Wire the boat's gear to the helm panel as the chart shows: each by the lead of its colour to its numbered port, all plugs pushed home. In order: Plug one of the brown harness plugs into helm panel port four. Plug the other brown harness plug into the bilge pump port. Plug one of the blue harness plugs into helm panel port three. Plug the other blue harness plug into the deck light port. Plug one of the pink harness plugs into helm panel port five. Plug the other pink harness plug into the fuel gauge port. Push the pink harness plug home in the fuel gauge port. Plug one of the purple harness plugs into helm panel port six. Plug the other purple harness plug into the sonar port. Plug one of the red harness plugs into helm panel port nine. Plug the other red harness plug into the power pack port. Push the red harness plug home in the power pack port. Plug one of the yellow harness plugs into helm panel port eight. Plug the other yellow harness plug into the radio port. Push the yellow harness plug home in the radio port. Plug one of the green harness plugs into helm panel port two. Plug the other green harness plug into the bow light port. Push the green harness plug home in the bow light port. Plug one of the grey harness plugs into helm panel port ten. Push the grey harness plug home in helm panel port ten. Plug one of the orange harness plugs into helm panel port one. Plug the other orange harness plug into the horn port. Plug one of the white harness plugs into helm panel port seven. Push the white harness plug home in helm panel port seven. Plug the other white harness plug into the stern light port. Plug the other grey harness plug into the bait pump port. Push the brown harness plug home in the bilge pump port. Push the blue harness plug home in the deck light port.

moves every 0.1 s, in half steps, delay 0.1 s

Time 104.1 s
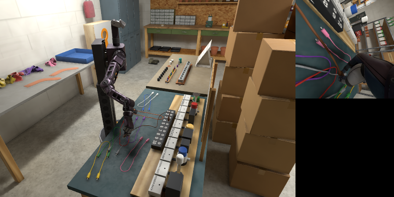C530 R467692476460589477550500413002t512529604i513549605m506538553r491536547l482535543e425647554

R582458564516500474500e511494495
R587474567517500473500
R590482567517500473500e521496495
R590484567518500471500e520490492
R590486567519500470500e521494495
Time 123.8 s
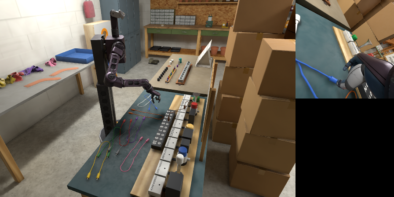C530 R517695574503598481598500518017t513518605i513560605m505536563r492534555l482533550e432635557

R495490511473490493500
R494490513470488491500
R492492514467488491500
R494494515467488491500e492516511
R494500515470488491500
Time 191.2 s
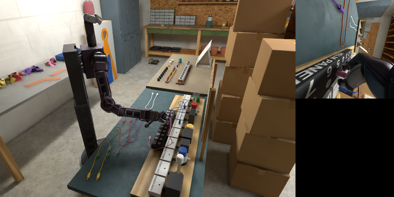C530 R533696505576564498500503600016t512519604i512560606m505536557r491535550l482534546e438651494

R496496502t501499501i501500500m500500505r500498503
R484484501i500501500m500500502r500499503l501499503e484490484
R472472502m500500502e467484474
R457460501r500500502
R452452502l500500501
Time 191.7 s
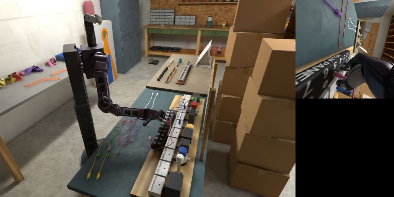C530 R527691505576564497500504600017t513518605i513561605m505536562r492534554l482532549e431648490

R459446493500502503500r500500501
R472446480501508506500
R481460474502518514500
R485476477503526520500
R487484481505530523500
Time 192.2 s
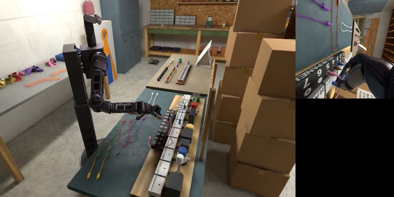C530 R520680500570571490511503599018t513518605i513561605m505536562r492534555l482532550e423641483

R486490482507530522500
R487492484508530523500
R487494484508532523500
R488494482511532523500e500472486
R488496482511532523500
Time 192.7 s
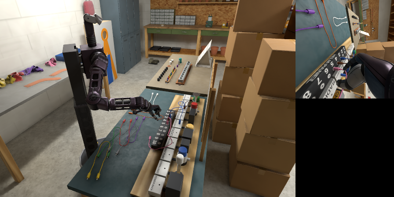C530 R516679495550584480537500593018t513518605i513561605m505536562r492534555l482532550e422634479

R488496482512530521500
R490498483513530519500
R490500483515530520500
R490498483516530519500
R490498483516530519500
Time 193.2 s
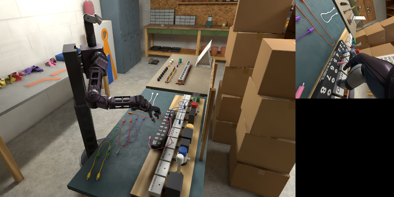C530 R512678490528594481561498579018t513518605i513561605m505536562r492534555l482532550e422630477

R488498482517530517500
R488500482518530516500
R488502482520530514500
R488502482520532514500
R490502483521530512500
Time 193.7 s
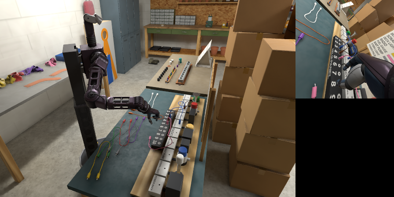C530 R509679485511599492580496559018t513518605i513561605m505536562r492534555l482532550e421630477

R488504482522530511500
R488506482522530511500
R488508482523530509500
R490510483524530507500
R488514482523530506500
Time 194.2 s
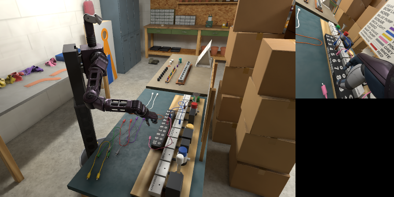C530 R506681480503599511594493535018t513518605i513561605m505536562r492534555l482532550e419633478

R488514482524530505500
R489516485525530503500
R489518485525530503500
R489520485523530502500e487516511
R489522487524530500500e486518512
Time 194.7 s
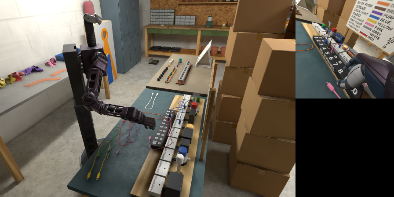C530 R503685476506595531599492507018t513518605i513561605m505536562r492534555l482532550e415637481

R488526489524530497500
R491528489523528495500
R493528490521526495500
R493530493520524497500
R492534494514516498500
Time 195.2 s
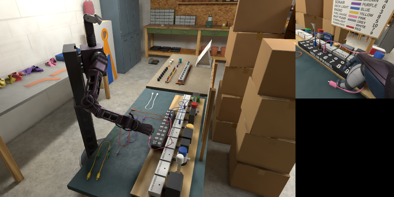C530 R501692474518586547598490481018t513518605i513561605m505536562r492534555l482532550e412644486

R493536495507510497500
R497524498
R500510500
R499502502500500500500
hold
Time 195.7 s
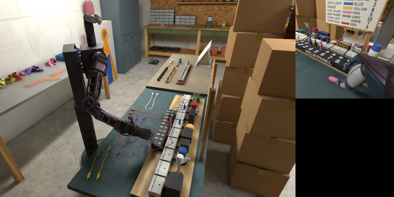C530 R500697473521584549597489476018t513518605i513561605m505536562r492534555l482532550e413648489

R500498503
R502502504t500504500i500495500
R505518513t500506499i500495499
R508538523500502500500t500503500i500496500
R510544524t500506499i501495499
R508540520497502500500t500503500i500497500
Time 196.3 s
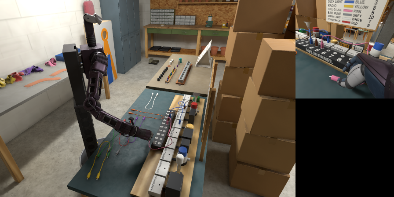C530 R501702475522584550596490476011t513523605i513557605m506536562r492534555l482532550e415651491

R505532513t500504500i500496500
R502524511t500503500
R503512507t500504500i500497500
Rt499504500i500496500
Rt499499500i500499500
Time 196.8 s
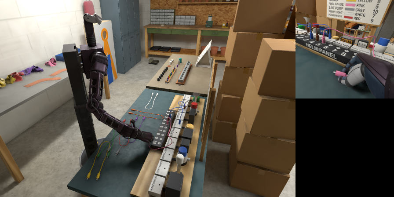C530 R502708478522584549596489475003t514528604i513553605m506536562r492534555l482532550e416653493

Rt499505498i501493498m500500499r500500499l500500499
Rt499511496i502488495m500500497r500500497l501500498
R500504503t500515494i503485494
Rm500500497l501500498
Rt499514495i502487495m500500497r500500498l501500498
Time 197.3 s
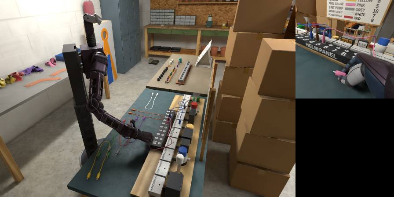C530 R502708478522585549596489475001t515529604i514550605m506537559r492534553l483532548e416653493

R500500503r500500498
R500484503500500500500m500500497r500500498l500500498
R502464501499500502500
R507444500490498503500t500512496i502489496m500500498r500500498l500500498
R510436500479494505500t501510497i502491497m500500498r500500498e486450458
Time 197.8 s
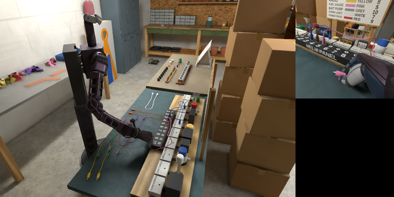C530 R502704477521585548596490475001t513529604i513550604m506537555r492533550l482532546e414650491

R513434499471490509500t501512496i502489496l500501498
R514438500467488508500t501514495i502487495m500501498r500501499
R513442502465488507500t501515495r500501499
R513446502463488508500t501512496i501489496l500501499
R516450502464488506500t501514495i502488495r500501499
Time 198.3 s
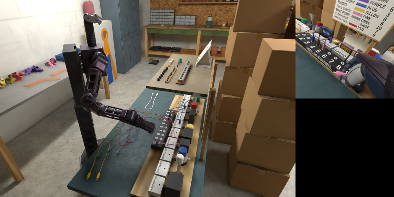C530 R505689476512596525599491486001t513530604i513550605m506538553r492534548l482533543e413635480

R520454500464488506500i502487495
R521458498464486506500t501509497i502491497l500501500
R523462495463486503500t501505499i501496499r499501499
R527466493463488503500m500500501r499501500
R531472490463488503500i500495499
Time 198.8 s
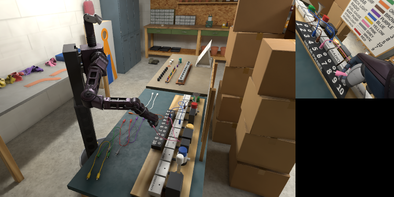C530 R510678474506600494600494500002t514529604i514551605m506538553r491535547l482535543e418627476

R534478490463486501500t500506498r500500501
R537484489462486498500
R538490488462486498500t500506498i501493498l501500501
R539494486462486498500
R540500485463488496500t500507498i501492498
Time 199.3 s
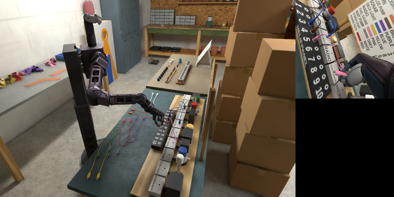C530 R519674469509592462599496514002t514529604i513551605m506538553r491536548l482535543e428623475

R540504485463488496500e539484501
R539510483465486494500
R539514483465486494500t500509497i501491497l500500499
R539522483466486493500t501510497i502489496r500501499
R539528483464486492500t501512496i502488495m500500499
